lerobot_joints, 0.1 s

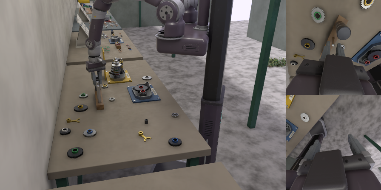R joints 54 12 23 119 1 26 -55, 240 -434 311, 0 0 -100, 0 -100 0, 94. L joints -4 56 28 77 0 20 -39, 473 159 102, -1 0 -100, -68 -73 1, 23. Torso joints 925. Base. Camera -217 1331 648, 31 -85 -43, -94 -33 -1
{"right_j1.pos": 54.1, "right_j2.pos": 12.1, "right_j3.pos": 22.9, "right_j4.pos": 119.1, "right_j5.pos": 0.6, "right_j6.pos": 25.9, "right_j7.pos": -54.7, "right_grip.pos": 100, "left_j1.pos": -4.0, "left_j2.pos": 55.9, "left_j3.pos": 27.7, "left_j4.pos": 77.3, "left_j5.pos": 0.0, "left_j6.pos": 19.6, "left_j7.pos": -39.0, "left_grip.pos": 24, "t1.pos": 924.7, "forward.pos": 0.0, "left.pos": 0.0, "turn_left.pos": 0.0}

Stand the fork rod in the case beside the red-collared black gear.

{"right_j1.pos": 54.1, "right_j2.pos": 12.1, "right_j3.pos": 23.0, "right_j4.pos": 119.1, "right_j5.pos": 0.6, "right_j6.pos": 25.9, "right_j7.pos": -54.7, "right_grip.pos": 100, "left_j1.pos": -4.0, "left_j2.pos": 59.4, "left_j3.pos": 27.7, "left_j4.pos": 74.8, "left_j5.pos": 0.0, "left_j6.pos": 18.6, "left_j7.pos": -39.0, "left_grip.pos": 24, "t1.pos": 924.8, "forward.pos": -0.1, "left.pos": 0.1, "turn_left.pos": 0.0}
